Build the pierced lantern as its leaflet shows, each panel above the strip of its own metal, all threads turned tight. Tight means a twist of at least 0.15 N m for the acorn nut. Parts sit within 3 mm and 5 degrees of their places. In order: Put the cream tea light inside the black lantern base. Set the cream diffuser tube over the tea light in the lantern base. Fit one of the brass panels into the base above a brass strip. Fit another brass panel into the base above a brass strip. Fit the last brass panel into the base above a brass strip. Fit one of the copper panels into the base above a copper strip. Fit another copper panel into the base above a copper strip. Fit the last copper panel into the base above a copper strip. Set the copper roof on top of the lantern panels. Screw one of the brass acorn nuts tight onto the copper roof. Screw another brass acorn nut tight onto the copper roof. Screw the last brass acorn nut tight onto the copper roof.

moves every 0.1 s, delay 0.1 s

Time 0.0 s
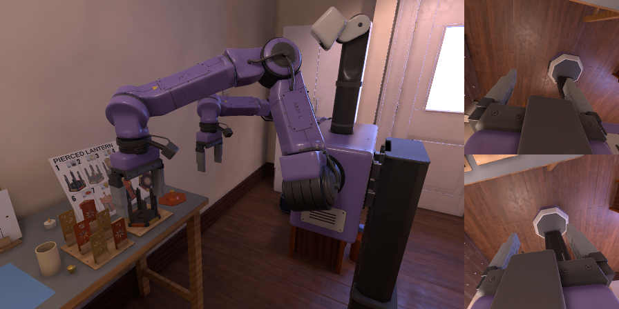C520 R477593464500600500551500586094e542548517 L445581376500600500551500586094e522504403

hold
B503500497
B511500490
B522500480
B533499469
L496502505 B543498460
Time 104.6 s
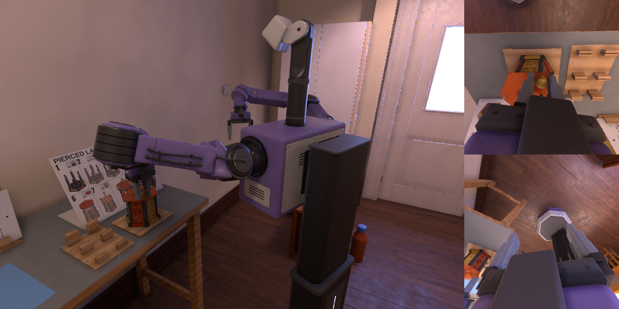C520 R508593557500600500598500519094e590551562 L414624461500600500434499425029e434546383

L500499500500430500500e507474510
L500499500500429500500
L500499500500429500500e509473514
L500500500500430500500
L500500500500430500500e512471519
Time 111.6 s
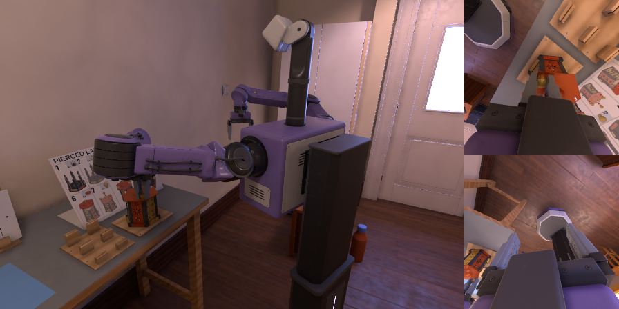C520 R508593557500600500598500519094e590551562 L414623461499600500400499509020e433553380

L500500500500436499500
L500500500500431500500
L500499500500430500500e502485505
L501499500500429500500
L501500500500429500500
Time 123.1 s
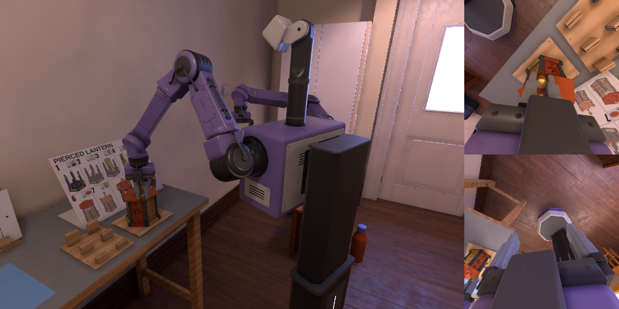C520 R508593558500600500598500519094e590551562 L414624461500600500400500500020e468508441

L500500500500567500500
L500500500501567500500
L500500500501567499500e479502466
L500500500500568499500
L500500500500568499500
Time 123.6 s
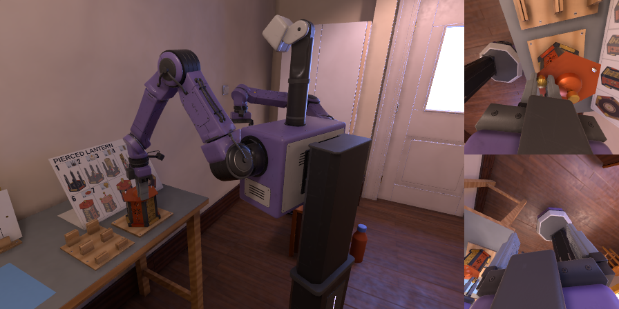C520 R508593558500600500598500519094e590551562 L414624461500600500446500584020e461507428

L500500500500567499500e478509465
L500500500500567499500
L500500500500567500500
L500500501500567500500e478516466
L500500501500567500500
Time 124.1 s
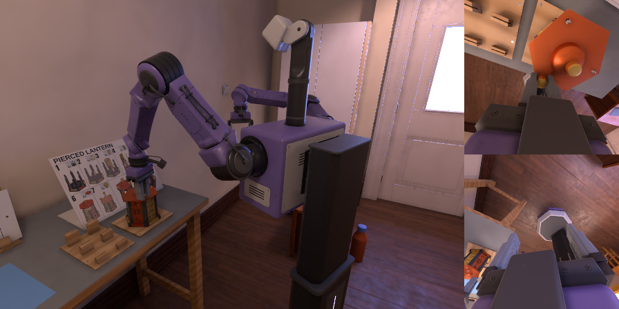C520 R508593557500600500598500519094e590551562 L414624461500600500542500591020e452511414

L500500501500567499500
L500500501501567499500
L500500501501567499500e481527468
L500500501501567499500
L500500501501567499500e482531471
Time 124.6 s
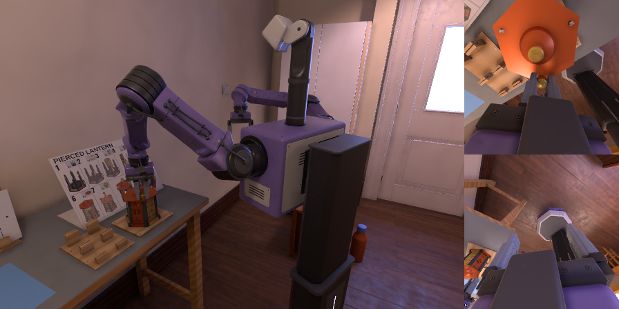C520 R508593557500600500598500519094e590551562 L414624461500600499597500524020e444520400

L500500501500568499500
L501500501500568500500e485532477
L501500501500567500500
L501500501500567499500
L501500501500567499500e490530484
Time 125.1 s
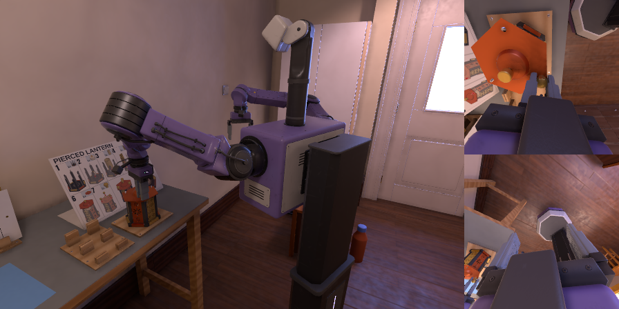C520 R508593557500600500598500519094e590551562 L414624461500600499565500424020e438532390

L501500501500567499500
L501500501500567499500
L501500501500568499500
L501500501500568499500e494525490
L501500501500568499500
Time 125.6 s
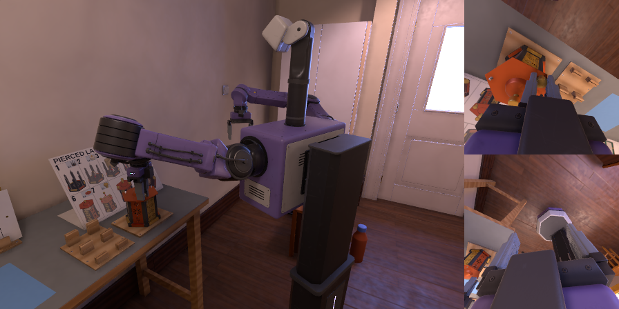C520 R508593557500600500598500519094e590551562 L414624461500600499472499404020e435544384

L501500500500566499500
L501500500501562500500
L501500500501556500500
L501500500501549500500
L501500500500541499500
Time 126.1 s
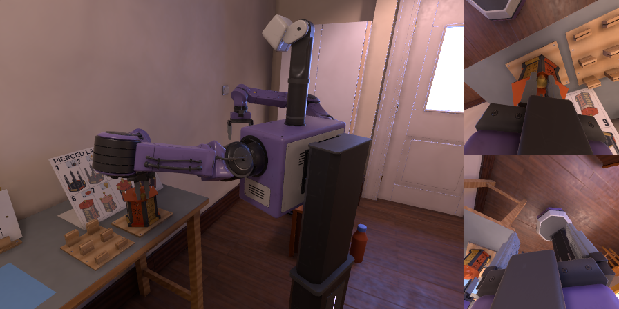C520 R508593558500600500598500519094e590551562 L414624461499600500410499457020e433552381

L500500500499530500500
L500500501500520500500
L500500501500513500500
L500500500500510500500
L500500500500509500500
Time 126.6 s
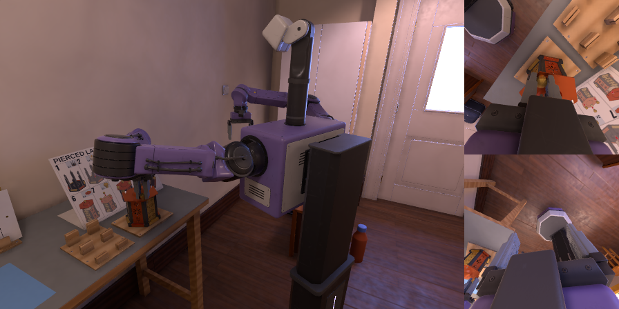C520 R508593557500600500598500519094e590551562 L414624461499600500400499500020e433553381

L500500500500508500500
L500500500500506500500
hold
hold
hold
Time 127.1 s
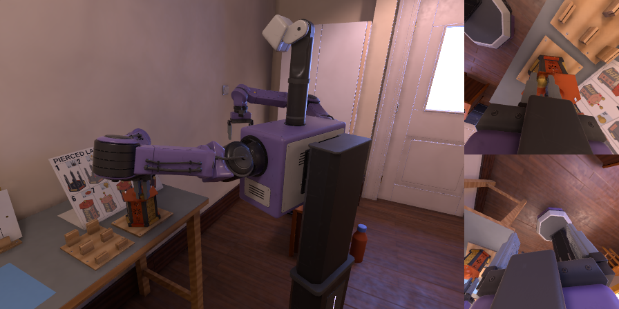C520 R508593557500600500598500519094e590551562 L414624461500600500400500508020e433554381

R498501506497501502460 L500500500500501500512
R496503514493503505460 L500498500
R493505524488505509460 L500489500e500505498
R490506532485506512482 L500477500500500500500e501506496
R489507537483507513500 L500461497500496500500e502507493
R488507539482508514500 L499449493500492500500e503508491
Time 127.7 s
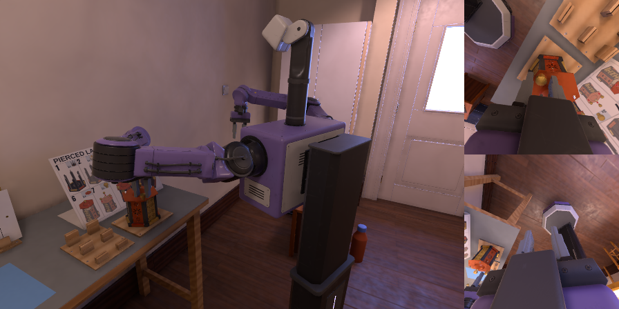C520 R506594562494599491599508515035e592555563 L414622461500600500400500509032e433555380

R488506539481508514500 L496444481500489500500e505514486
R488506539481508515500 L493447468499488499500e506524482
R487505539482508515500 L490454456499488499500
R487505539482508514500 L488463447499488499500
R487504537483507513500 L487469443499489500500e514536477
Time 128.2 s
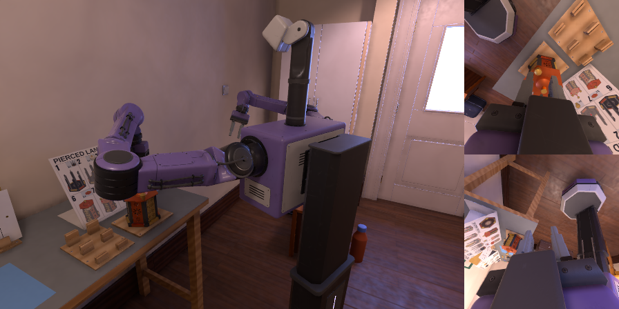C520 R500597581470588464595531497036e590563564 L412599452500600501400500494032e436563373

R489504534484507512500 L487472443499489500500e515527479
R492503527488506510500 L488477450499491500500e515509480
R495503519492504507500 L491482460499492500500e514496481
R496501512495503505500 L493485468498494500500
R497501507497502503500 L495487474498495500500
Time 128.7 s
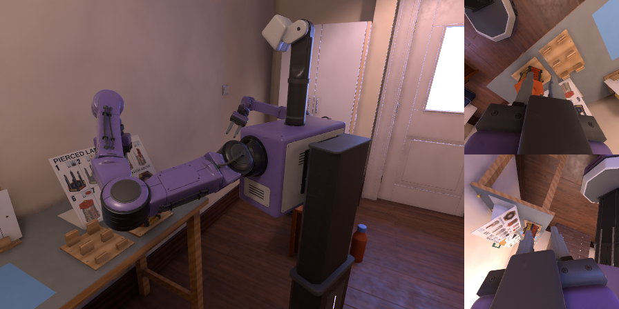C520 R495598593454574450589542481036e580567563 L408589431500600502402500481032e442573364

R498500504 L495489478499496500500
R499500502 L497493486499497500500
hold
hold
hold
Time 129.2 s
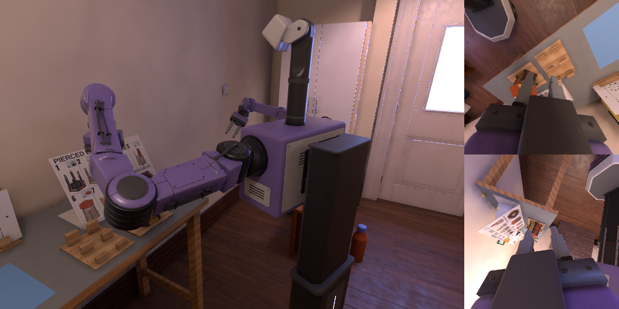C520 R494598596451570448587544478036e578568563 L406584422500600500403500474032e446569360

hold
B500500498
B502500492
B505500483
B507500472
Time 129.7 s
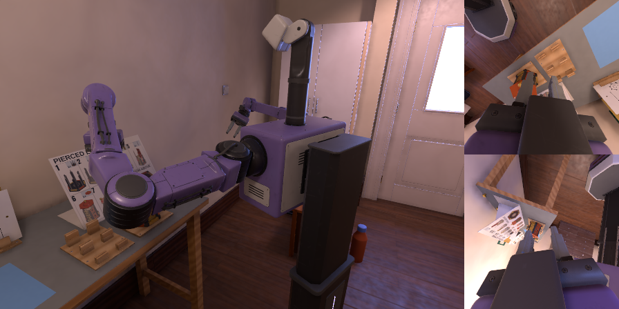C520 R496598597450570449586544477036e579568563 L406584424500600500403500475032e445569361

R501501503 L500500503 B509500463
L500500503 B511500454
R502500501 B514499446
B516499438
L500500502500501500500 B517499433
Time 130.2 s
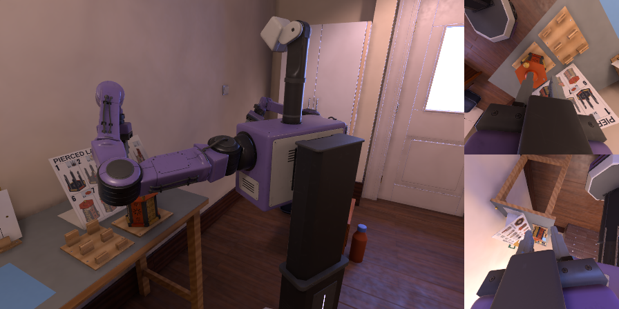C520 R520598609443570458582544463036e593568562 L402584453500600500400500491032e432569382

R501501501 B518499428
R502500500 B520499423
B521498419
B521498417
B521498417
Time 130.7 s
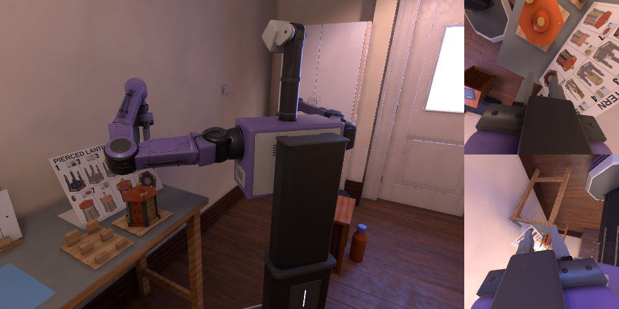C520 R563598621433570475568544442036e620568556 L407584504500600500402500520032e416569426

B521498419
L501499499 B520498420
B519498423
B519498427
B518499432
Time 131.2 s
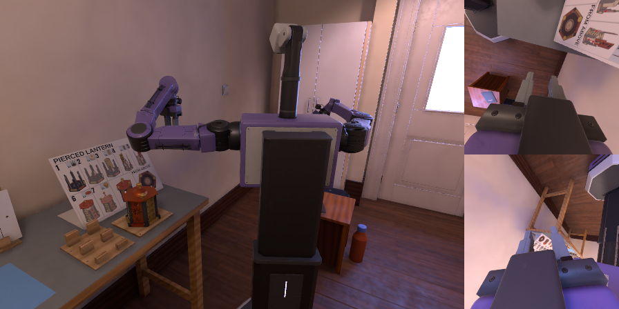C520 R611598620429570496548544424036e647568540 L427584554500600500412500548032e413569477

B516499438
L499500499 B514499444
R499499499 B512499451
B510499461
R499499500 B507499470
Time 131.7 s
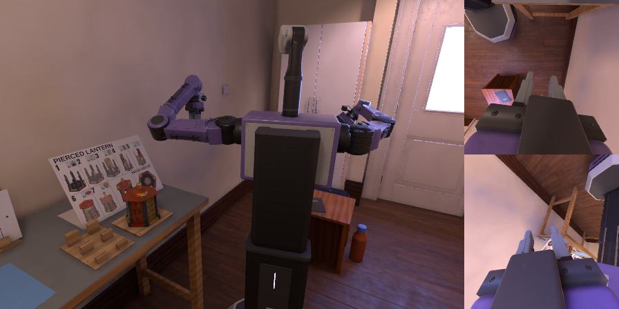C520 R644599611429570511531544416036e663568524 L450584585500600500424500565032e421569515

L498500499 B505499480
R498499500 B502499489
R497499500 L497500498500499500500
hold
hold
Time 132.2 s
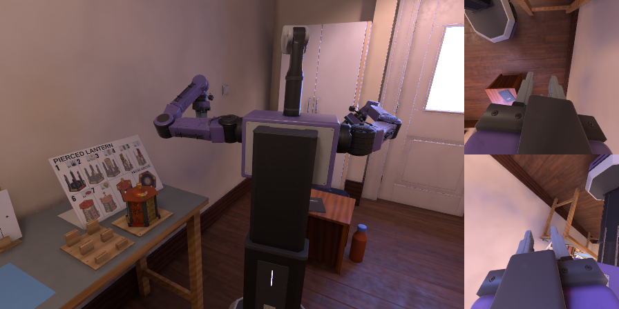C520 R650598608430570514527544415036e666568519 L456584591500600500427500569032e424569525

hold
hold
R504502489499501498500 B500500500
R508504476498503496500
R513507458496506492500
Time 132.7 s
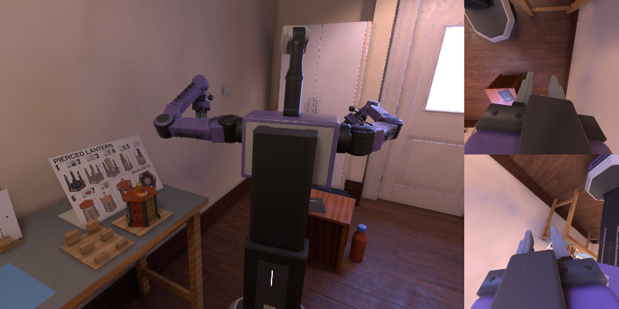C520 R651599607430570514527544414036e667568518 L456584591500600500427500568032e424569524

R517509444495507490500
R520511435493508489500
R521511432493508488500
R521512432493509488500
R521511432493508488500
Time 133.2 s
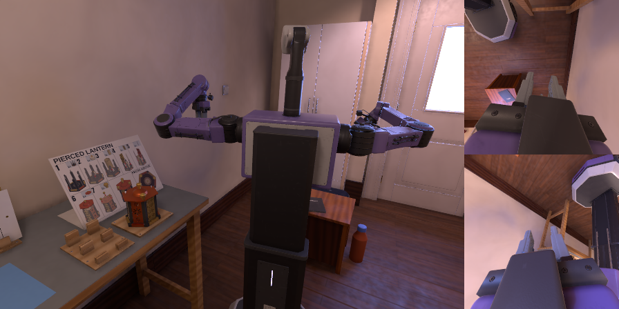C520 R659603582445582516523533409036e681569493 L456584591500600500427500568032e424569524

R521511432492508488500
R521511431492508488500
R521512431492509488500
R522511431492509488500
R522511431492509488500
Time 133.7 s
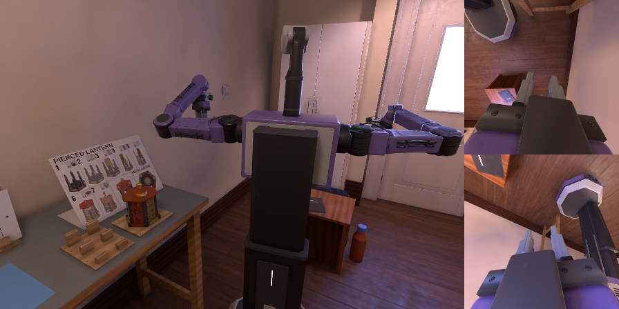C520 R669608554463592514515521404036e685567465 L456584591500600500427500568032e424569524

R522511431492508488500
R522511431492508487500
R522510431492508487500e474496445
R521510431492509488500
R521510431492509488500
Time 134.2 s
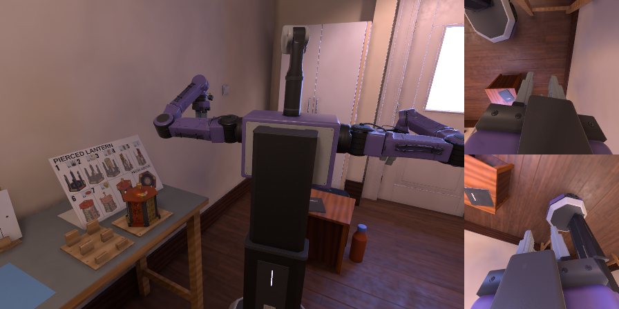C520 R679612525482598509506510401036e678568440 L456584591500600500427500568032e424569524

R520509436493508489500
R518508443493507490500
R514506455494506492500
R510505467496504494500
R506503481
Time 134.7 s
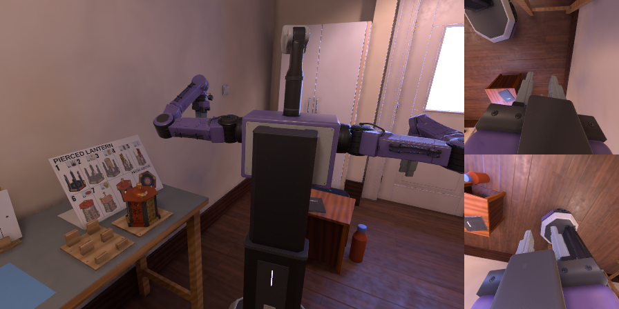C520 R687616501498600502495501400036e665565420 L456584591500600500427500568032e424569524

hold
hold
R501500500499500500500
hold
hold
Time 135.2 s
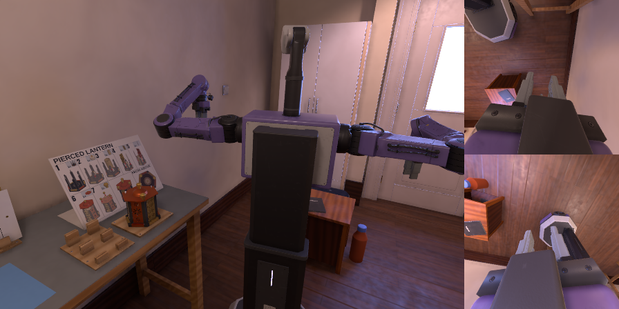C520 R688616497500600500494500400036e662565417 L456584591500600500427500568032e424569524

L501500500
L505500500500498499500
L513501501499495499500
L524503502497491498500
L536504502496487497500
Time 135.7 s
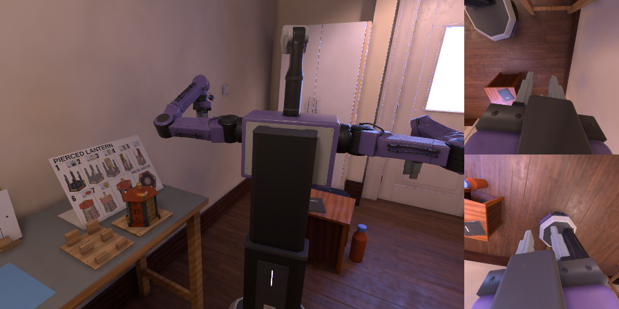C520 R688616497500600500494500400036e663564418 L458584591501600499425501566032e425569525

L547505502495483496500
L557505500494479496500
L566506497492474496500
L573507492490470497500
L579508488489466499500e520485536
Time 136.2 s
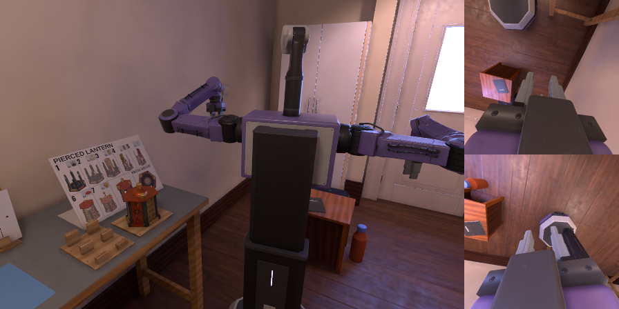C520 R688616497500600500494500400036e663564418 L480586592507599491409510541032e428566535

L582509482488462501500e524478537
L583510477488458504500e527472536
L582513472488454507500e530468534
L578517467489450510500e534466532
L573521465490447513500e537461528
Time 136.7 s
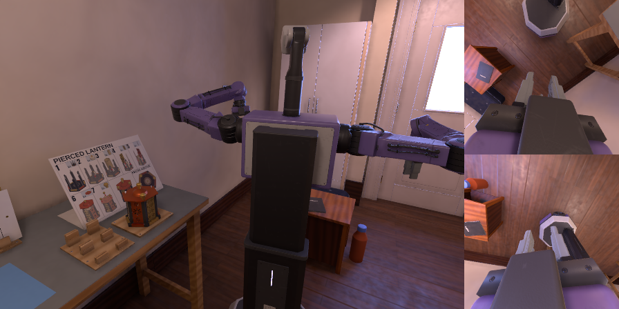C520 R688616497500600500494500400036e663565418 L515591584511597480402507481032e437557551

L565526464492444515500e540458523
L556531466494441516500e542455517
L546535469496439516500e543454510
L535538475499437516500e544454504
L525540482501436516500e544455498
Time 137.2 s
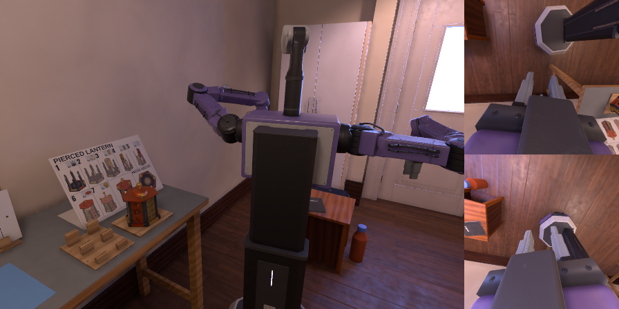C520 R688616497500600500494500400036e663564418 L541603570507597477450483415032e455539562

L515540490504436514500e544456492
L506538498506437512500e543458486
L498535505508438510500e541460482
L492530512510440508500e539464479
L487525518511444505500e537468477
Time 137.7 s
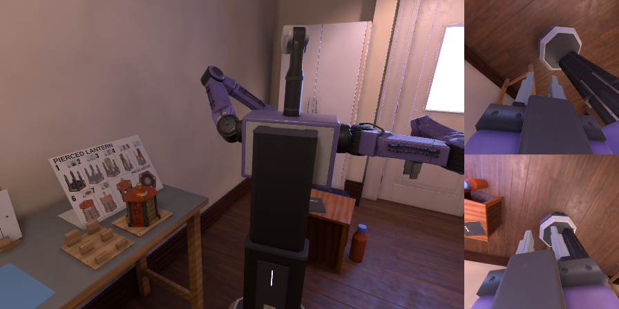C520 R688616497500600500494500400036e663564418 L546620567504599488542488410032e474520559

L484519522512448503500e534472475
L483514524512453500500
L483509524511458499500
L483505523510464498500
L485502520509470497500e520487482
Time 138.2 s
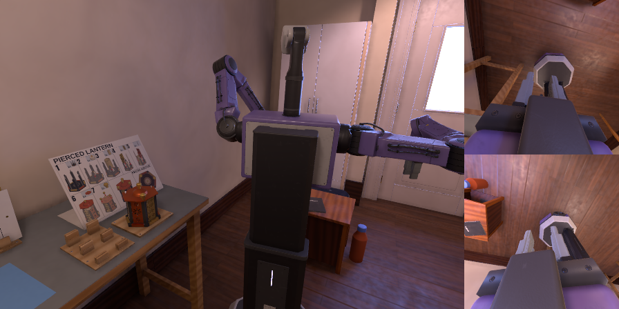C520 R688616497500600500494500400036e663564418 L539627576502600507592501460032e489509550

L487500517508477497500e515491485
L490499513506483498500e510494489
L493499508504490499500
L497499504502495499500
hold
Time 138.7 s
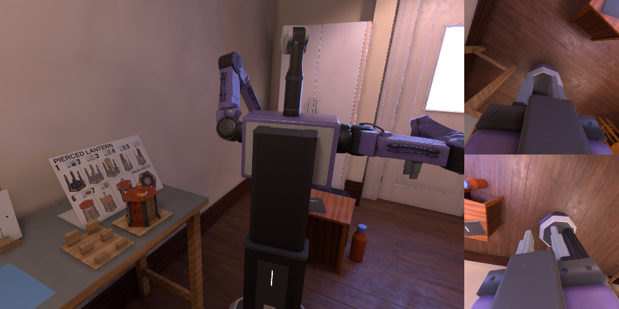C520 R688616497500600500494500400036e663565418 L535627582502599517599500488032e495505544

hold
hold
B501500502
B505500506
B510500513
B515500521
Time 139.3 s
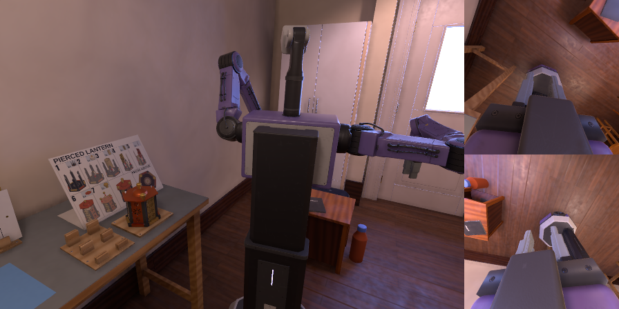C520 R688616499500600500495500400036e663565419 L534627583502598518599500490032e495504544

R500500503 B520501529
L499501502 B525501536
B530501542
R500500502 B535502547
B539502554
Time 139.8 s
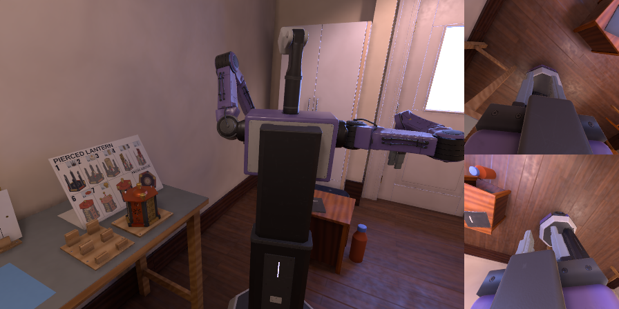C520 R687616529500600500507500400036e671565443 L524627593500598518600500502032e491504549

B543502558
L499501501 B547503563
L499501500500499500500 B551503569
R498500501 B553504572
B556504575
